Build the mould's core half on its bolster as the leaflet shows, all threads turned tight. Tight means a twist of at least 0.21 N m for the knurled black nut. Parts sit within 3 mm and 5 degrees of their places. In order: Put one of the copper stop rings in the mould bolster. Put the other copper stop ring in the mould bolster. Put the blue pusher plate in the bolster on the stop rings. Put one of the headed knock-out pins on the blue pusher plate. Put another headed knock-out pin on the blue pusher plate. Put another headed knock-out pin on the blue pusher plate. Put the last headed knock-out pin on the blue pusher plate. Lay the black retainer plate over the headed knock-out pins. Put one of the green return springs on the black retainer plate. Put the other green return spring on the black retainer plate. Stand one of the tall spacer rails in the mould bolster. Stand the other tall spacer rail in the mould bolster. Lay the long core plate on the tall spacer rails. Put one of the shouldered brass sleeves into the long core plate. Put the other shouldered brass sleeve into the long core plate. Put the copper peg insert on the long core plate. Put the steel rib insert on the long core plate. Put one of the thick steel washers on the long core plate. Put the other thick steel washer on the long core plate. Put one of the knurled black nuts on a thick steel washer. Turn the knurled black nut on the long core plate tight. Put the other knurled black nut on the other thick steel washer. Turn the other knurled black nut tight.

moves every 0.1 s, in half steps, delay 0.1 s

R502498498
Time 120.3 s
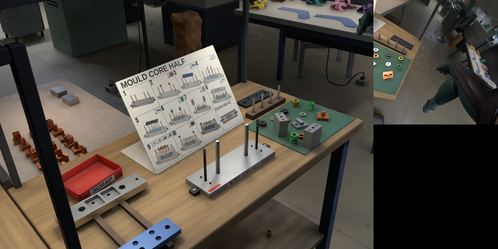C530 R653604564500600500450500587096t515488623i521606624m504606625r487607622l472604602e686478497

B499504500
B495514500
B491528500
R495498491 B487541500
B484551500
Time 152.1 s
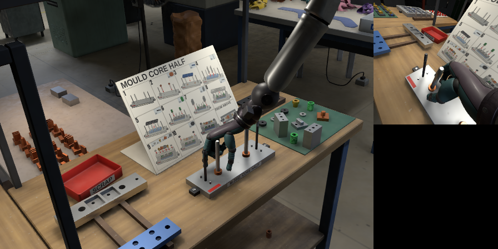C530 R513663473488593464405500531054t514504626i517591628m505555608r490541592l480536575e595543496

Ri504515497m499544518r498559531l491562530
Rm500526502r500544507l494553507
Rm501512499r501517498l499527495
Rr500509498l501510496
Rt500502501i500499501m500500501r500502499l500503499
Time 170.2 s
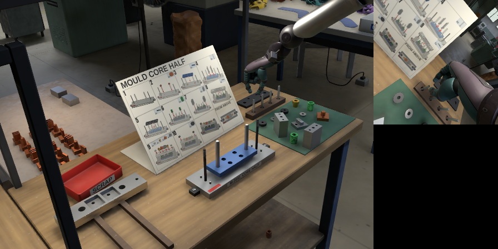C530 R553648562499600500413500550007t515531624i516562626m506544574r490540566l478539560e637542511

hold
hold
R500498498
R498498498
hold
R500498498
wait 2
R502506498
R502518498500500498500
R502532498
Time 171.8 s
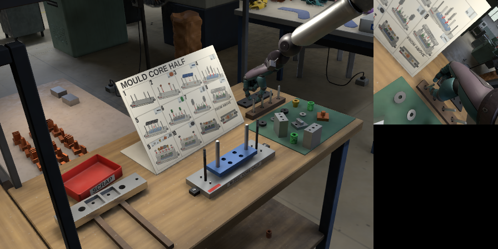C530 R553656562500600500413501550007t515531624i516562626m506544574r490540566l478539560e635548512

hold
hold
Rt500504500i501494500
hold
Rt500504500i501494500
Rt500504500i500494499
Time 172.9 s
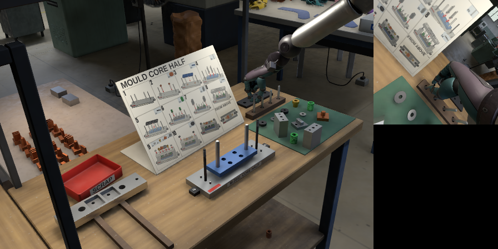C530 R553657562500600500413500550000t515534624i516554626m506544574r490540565l479539559e635548512

R500480498t501509498i501493498m500500497r500500497
R500466498m500500497r500500497l500500498
R502454498m500500497l500500498
R498436484t501507498m500500497r500500497l501501498
R490412460m500500497l501501498
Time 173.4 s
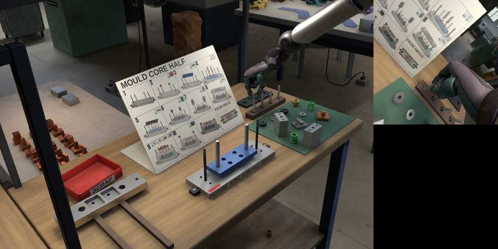C530 R553651562500600500413500550000t515536624i516555626m506544569r490540561l479539555e635542511

R477404428
R467412398502498502500m500500497r500501498l500501498
R460432377
R458450364
R457466360m500501499r499501499
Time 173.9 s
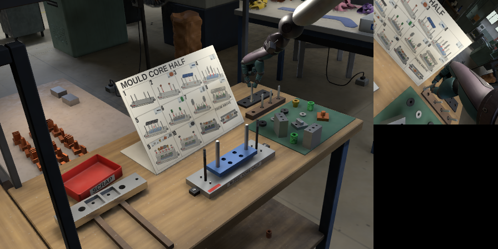C530 R547633543499600501413499549000t515536624i516555626m506544565r490541558l479541553e625517498

R455476358500500502500
R455484356
R455488356
R455498356502498502500
R455510358
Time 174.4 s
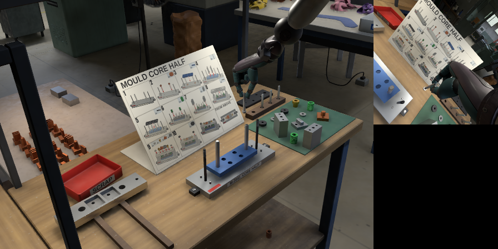C530 R536629511498600501413498549000t515536624i516555626m506545564r490541558l479541552e602503474

R461536373
R469570400
R481586436
R493578469
R500550490
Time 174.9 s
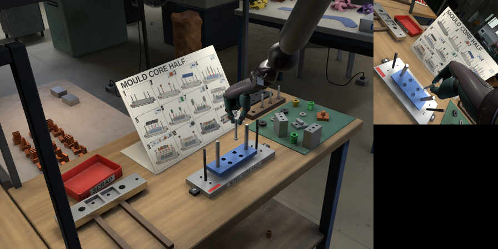C530 R528641489497600501412497548000t515536624i516555626m506545564r490541558l479541552e582510459

hold
R504506499
hold
hold
R500500500
R498502502498500500500
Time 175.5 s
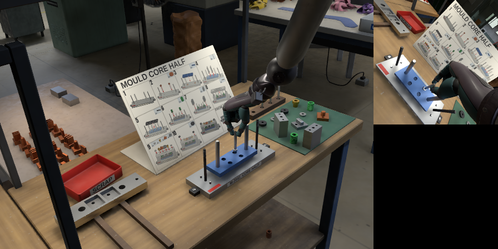C530 R528646488497600502412497548000t515536624i516555626m506545564r490541558l479541552e580513459

R498504502496500501500
R500506502
R502508500
R504510499
R502510498
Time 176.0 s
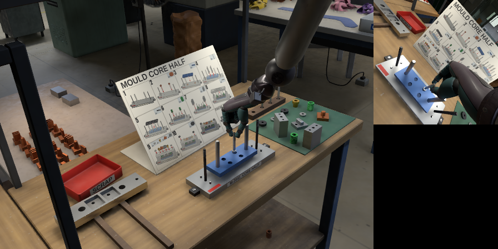C530 R527647489497600500412497548000t515536624i516555626m506545564r490541558l479541552e580514461

R502508498
R502506500
hold
hold
hold
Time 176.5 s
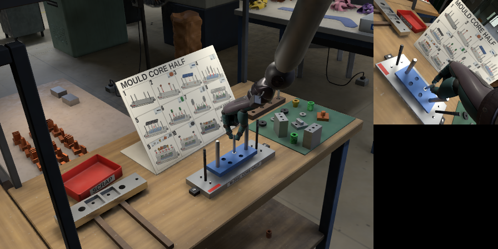C530 R527649489497600500412497548000t515536624i516555626m506545564r490541558l479541552e580515462

Rt502505498i501494498r500501500
Rt500502499i500498499
Rt500499500i500501500r500499500
Rt500497500i500504500r500499500
Rt500495500i499505500
Rt501493500i499509499m500500502r500500503l500498502
Rt500497500i499506500m500497505r500499504l501498503
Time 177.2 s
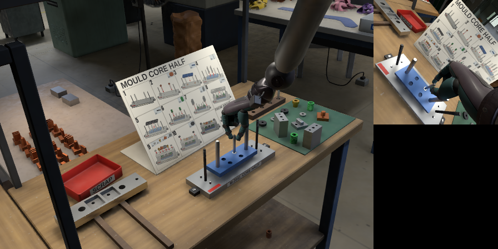C530 R527649489497600500412497548005t515532624i516558626m506545564r490541558l479541552e580516462

Rm500499504l500499505
R504494499t500502500
R504480499m500500502r500500502l500500503
R504458501i500499500m500500502r500500502
R506422511m500500502r500500502l500500502
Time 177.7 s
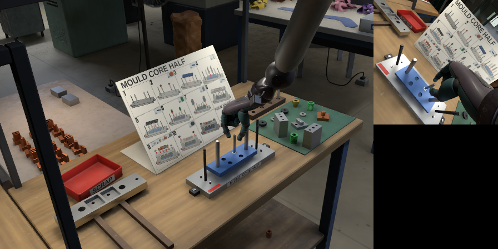C530 R527648488497600500412497548008t515531624i515564626m507543569r490540563l478539558e581513461

R514398526m500500502r500500502
R529400561500500498500m500500502r500500502
R544426594m500500502r500500502
R552458621m500500502l501500500
R556482634m500500502
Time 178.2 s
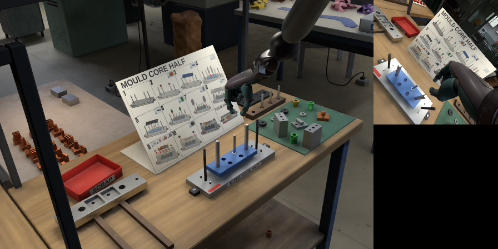C530 R532630500498600500412498548007t515531624i515563626m507543572r490540566l478539559e599502471

R560496637
R560502637500502500500
R560504637
R560506637
R562512637
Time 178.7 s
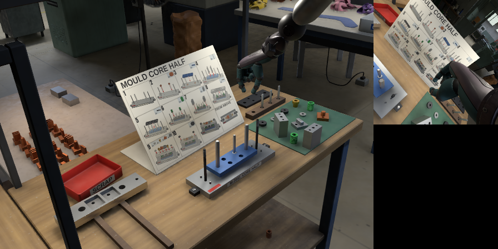C530 R545629530499600500413499549007t515531624i515563626m507543574r490540566l479539559e624512495

R562518637500500498500
R560528635
R555538628
R549558613502502500500
R542572593
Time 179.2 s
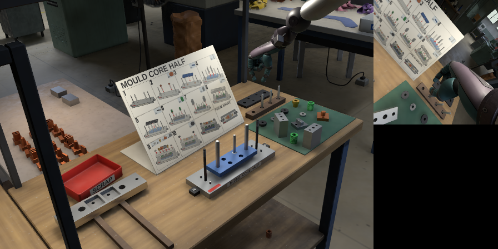C530 R558635560500600500413500549007t515531624i515563626m507543574r490540566l479539559e644535509

R527572559
R514558528
R503532507
hold
hold
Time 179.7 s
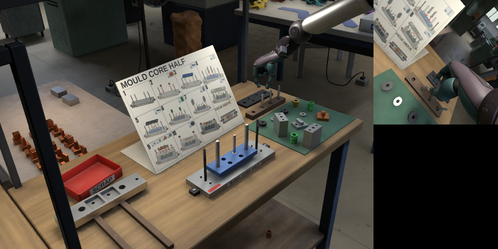C530 R563648570500600500413500549007t515531624i515563626m507543574r490540566l479539559e646548512

hold
R501508496
R501518496
R501532496
R500540498
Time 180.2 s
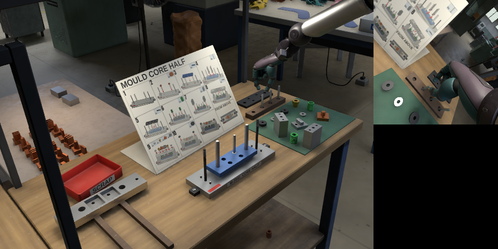C530 R562651570499600501413499549007t515531624i515563626m507543574r490540566l479539559e645549512

R502538498
R502528498
hold
R500504498
hold
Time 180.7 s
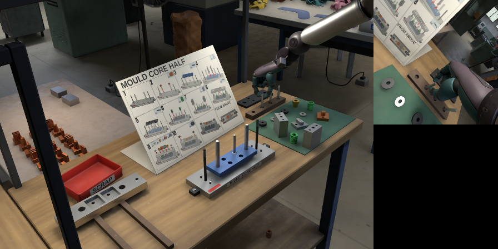C530 R563657570499600500413499549007t515531624i515563626m507543574r490540566l479539559e644554513

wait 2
Rt500504500i501494500
hold
Rt500504500i501494500
Rt500504500i500494500
Rt500504500i500494500
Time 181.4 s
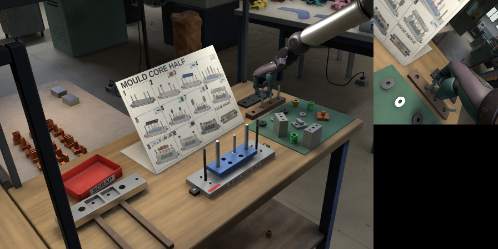C530 R562657570500600500413499549000t515535624i516557626m507543574r490540566l479539559e644554513

Rt500501500
Rt500504498i501494497r500500499
Rt501507497i502492496m500500497r500500497l500500497
R502498498t501509497i501495497
R500488498t501513497i501493497m500500497r500500497
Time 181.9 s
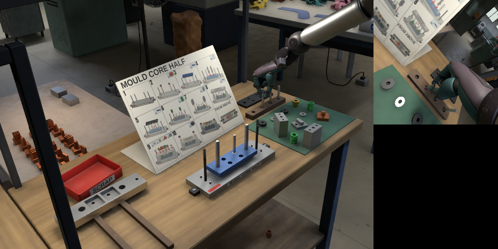C530 R562657570500600500413499549000t515535624i517554626m507543572r490540564l479539557e644554513

R500474498t501511498i501492498m500500497r500500497l501500498
R500458498t501509498m500500497l501501498
R501446496i502489497m500500497r500500497l501501498e507466497
R496422483t502508498m500500497l500500498e505440491
R489398468e503414482
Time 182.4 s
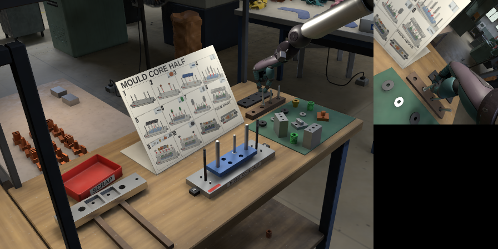C530 R562648569499600501413499549000t514537625i517555626m507543567r490540560l479540554e645547512

R479386442m500501498r500501498l500501498e492388471
R468390416e480380460
R458408394
R452424379m500501499r499502499
R449442371
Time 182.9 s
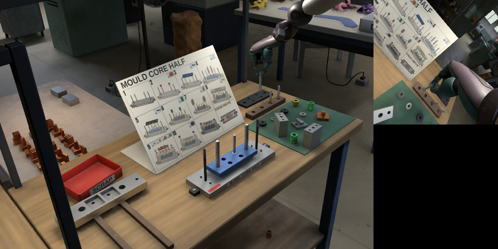C530 R554626551499600501413499549000t514536625i517554626m507544565r490541558l479541552e640520503

R448454367500498502500
R448466365
R446474362
R447482360
R447486360500500502500
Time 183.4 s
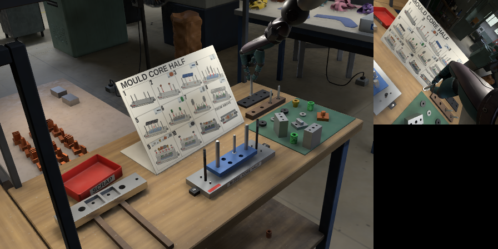C530 R542618522498600501413498549000t514536625i517554626m507545565r490542557l479541552e620500483

R447490360
R447496360
R446508362502498500500
R450524365t503509497i501491497
R454554378
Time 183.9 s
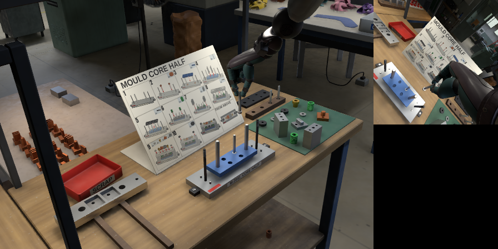C530 R529619492498600501413497548000t515536625i517554626m507545565r490542557l479541552e597494455

R461582395502500502500
R473608423
R483614451
R494596475
R500568490
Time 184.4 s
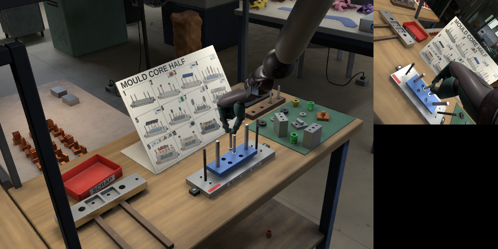C530 R522641476497600502413496548000t515536625i516554626m507545565r490542557l479541552e576509440

R503536496
hold
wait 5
R504498501
hold
hold
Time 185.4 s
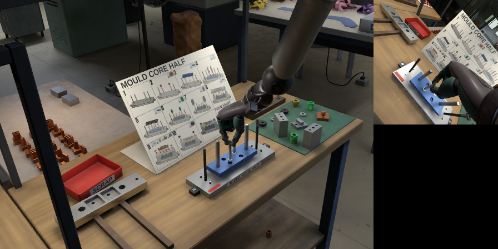C530 R522645476497600502413496548000t515536625i516554626m507545565r490542557l479541552e573513440

hold
hold
R504502499500498502500
R504504501
R504508501
R502508500502500502500
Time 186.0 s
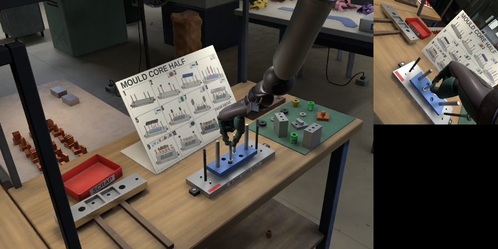C530 R523647476496600502412496548000t515536625i516554626m507545565r490542557l479541552e573514442

R502508498
R502508498
R502508498
R502508500
R502506500
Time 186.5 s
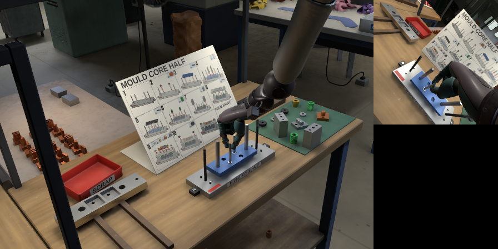C530 R522649476495600503412495548000t515536625i516554626m507545565r490542557l479541552e572516441

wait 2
Rt501507498i501493498
Rt500502499i500498499
Rt500499500i500501500
Rt501497500i500503500
Rt500495500i499505500
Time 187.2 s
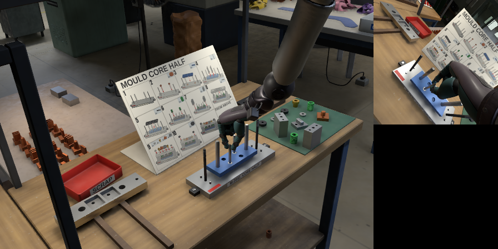C530 R522649476495600503412495548000t515535624i516556626m507545565r490542557l479541552e571517441

Rt500492500i499510499m500500502r500499504l500498502
Rt500496500i499507499m500499507l501498503
Rt500499500i500504499l501498503
R502494498t500502500m499500504r500500502l500499505
R504476499i500499500m499500502r500500502l500500504
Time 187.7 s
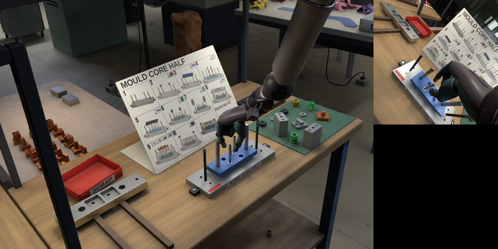C530 R522649476495600503412495548010t515529625i515564625m507544571r490541561l479539555e571516441

R506454503m500500502r500500502
R513420522m500499503r500500502
R523398546m500500502r500500502
R542406583498500498500r500500502
R556430612m500500501
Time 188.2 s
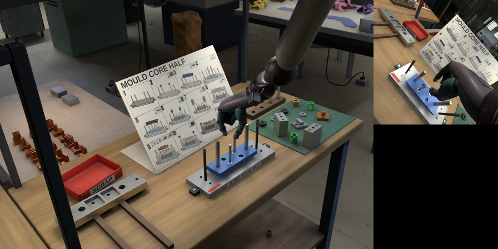C530 R525635480495600503412494548008t515531625i515563625m506543574r490541564l479539559e583503447

R564462635r500499501
R567480642
R569492642498502498500
R571498642
R571502644
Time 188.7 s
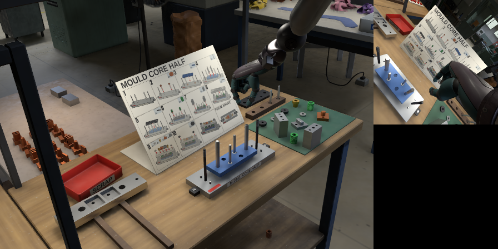C530 R539628510497600502412497548008t515531625i515563625m506543574r490540566l479539559e605502476

R571504644
R571504646498502500500
R571506646
R572508649
R571514644500502500500
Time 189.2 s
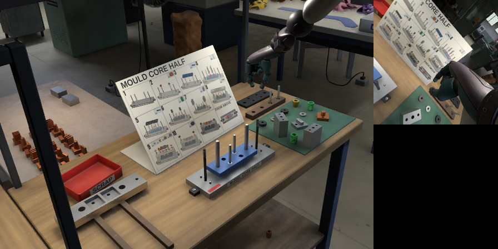C530 R554630541499600500413499549008t515531625i515563625m506543574r490540566l479539559e641520503

R569524642
R566536636
R560556625500500498500
R553572605
R534572568
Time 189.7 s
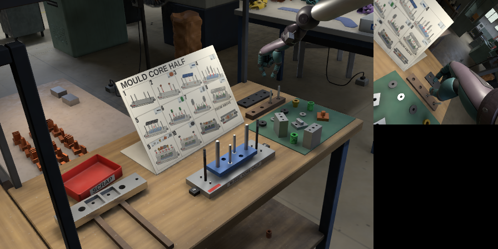C530 R569638572500600500413500549008t515531625i515563625m506543574r490540566l479539559e656549512

R517560533e497574508
R505534509e493540505
Re498520502
hold
hold
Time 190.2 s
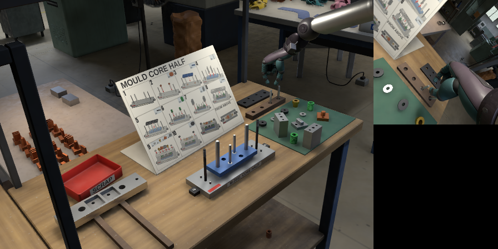C530 R572648578500600500413500549008t515531625i515563625m506543574r490540566l479539559e656558512

hold
hold
hold
R499498496
hold
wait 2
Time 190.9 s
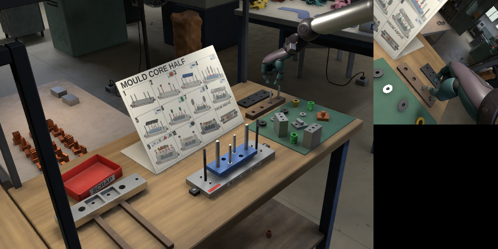C530 R572648578500600500413500549008t515531625i515563625m506543574r490540566l479539559e656558512

R500508498
R498518498498502500500
R499534496
R500540498
R501538496
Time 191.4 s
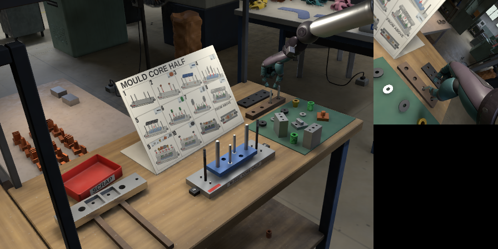C530 R572653578500600499413500550008t515531625i515563625m506543574r490540566l479539559e655561513

R500526498
R500514498
hold
hold
hold
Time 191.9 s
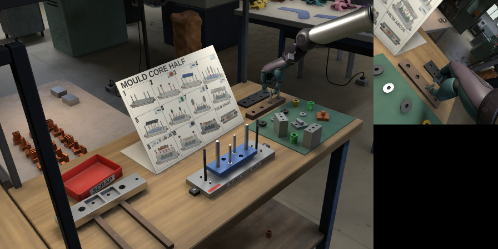C530 R572657578500600499413500550008t515531625i515563625m506543574r490540566l479539559e654564513

R502498498
hold
hold
R502498498
hold
R502498498
R502498498
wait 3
Rt500506500i500495500
hold
Ri501495500
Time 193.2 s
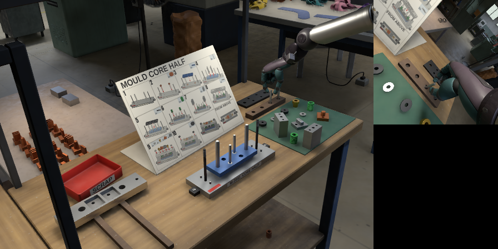C530 R572657578500600499413500550002t515534625i516560626m506543574r490540566l479539559e654564513

Rt500505500i501495500
Rt500505500i501495500
Rt500502500i500497500
Rt500505498i500495498m500500499
Rt501507497i501493497m500500497r500500497l500500497
